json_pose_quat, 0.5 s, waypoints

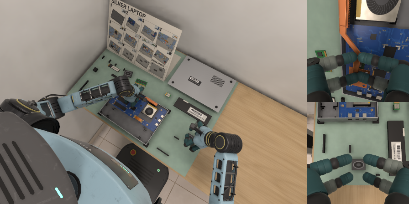R 366 -158 116, 0 50 -86, 100 0 0, 16, tips 19 -16 109, 19 16 109, -19 16 109, -19 -16 109. L 400 176 31, 18 -2 -98, -98 -6 -18, 0, tips 19 7 108, 19 -9 109, -19 -5 104, -19 5 107. Base. Camera 191 -127 916, 25 22 -94, 55 -83 -5
{"right": {"position": [0.366, -0.158, 0.116], "rotation": [0.185, -0.683, -0.682, -0.183], "gripper": 0.016, "thumb": [0.019, -0.016, 0.109], "index": [0.019, 0.016, 0.109], "middle": [-0.019, 0.016, 0.109], "ring": [-0.019, -0.016, 0.109]}, "left": {"position": [0.400, 0.176, 0.031], "rotation": [0.056, -0.724, 0.683, -0.073], "gripper": 0.000, "thumb": [0.019, 0.007, 0.108], "index": [0.019, -0.009, 0.109], "middle": [-0.019, -0.005, 0.104], "ring": [-0.019, 0.005, 0.107]}, "base": [0.000, 0.000, 0.000]}

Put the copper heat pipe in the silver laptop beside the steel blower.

{"right": {"position": [0.365, -0.157, 0.116], "rotation": [0.186, -0.683, -0.682, -0.183]}, "left": {"position": [0.399, 0.164, 0.017], "rotation": [0.056, -0.725, 0.682, -0.078], "thumb": [0.019, -0.003, 0.100], "index": [0.019, 0.009, 0.090], "middle": [-0.019, 0.003, 0.097], "ring": [-0.019, -0.008, 0.095]}}
